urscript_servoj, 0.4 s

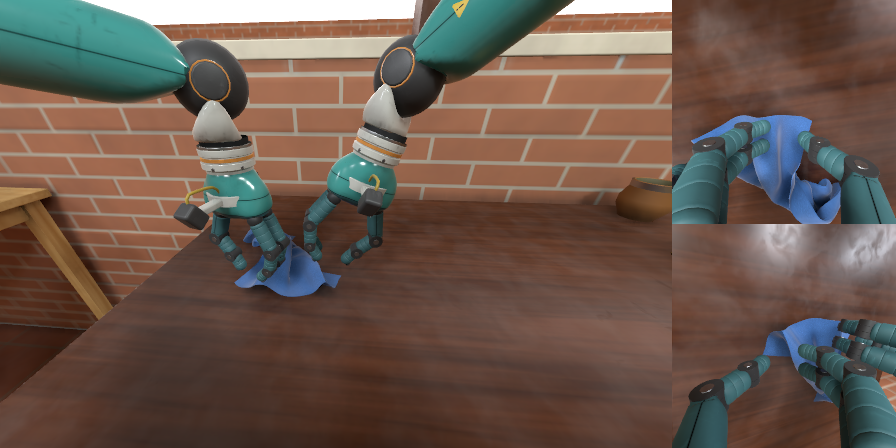R joints 109 35 -117 88 -54 35 140, 478 4 61, 0 34 -94, -3 94 34, 30, tips 0 -24 146, 12 23 147, -12 23 147. L joints 81 47 -79 94 82 -77 -43, 470 127 42, 0 -1 -100, 31 95 -1, 30, tips 0 24 146, 12 -23 147, -12 -23 146. Torso joints 479. Base. Head 0 29. Camera 199 0 261, 88 0 -48, 0 -100 0
servoj([1.9071, 0.6113, -2.0420, 1.5301, -0.9420, 0.6065, 2.4444]) # right
rq_move(194) # right
set_thumb([0.000, -0.024, 0.146]) # right
set_index([0.012, 0.023, 0.147]) # right
set_middle([-0.012, 0.023, 0.147]) # right
servoj([1.4155, 0.8171, -1.3782, 1.6430, 1.4365, -1.3516, -0.7578]) # left
rq_move(195) # left
set_thumb([0.000, 0.024, 0.146]) # left
set_index([0.012, -0.023, 0.147]) # left
set_middle([-0.012, -0.023, 0.146]) # left
set_torso([0.479])
set_base([0.000, 0.000, 0.0000])
set_head([-0.0006, 0.5004])

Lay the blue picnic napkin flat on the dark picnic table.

servoj([1.9088, 0.6118, -2.0422, 1.5312, -0.9423, 0.6062, 2.4454]) # right
servoj([1.4050, 0.7967, -1.4125, 1.6114, 1.4273, -1.3026, -0.7680]) # left
set_base([0.000, 0.000, 0.0001])
